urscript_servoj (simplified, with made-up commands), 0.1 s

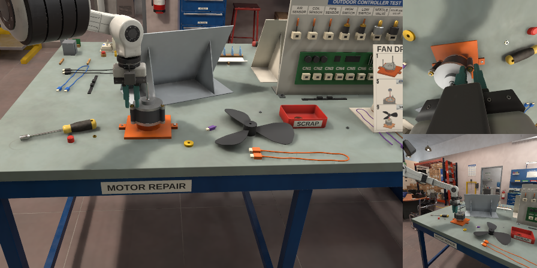R joints -51 84 109 97 -82 -72 117, 776 13 986, 0 -1 -100, -27 96 -1, 19. Torso joints 566. Base. Camera -211 -298 1479, 86 8 -51, 11 -99 4
servoj([-0.8940, 1.4663, 1.8987, 1.6890, -1.4298, -1.2568, 2.0387])
rq_move(203)
set_torso([0.566])
set_base([0.000, 0.000, 0.0000])

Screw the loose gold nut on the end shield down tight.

servoj([-0.9017, 1.4439, 1.8800, 1.6922, -1.4068, -1.2762, 1.5587])
set_torso([0.567])
set_base([0.000, 0.000, 0.0001])
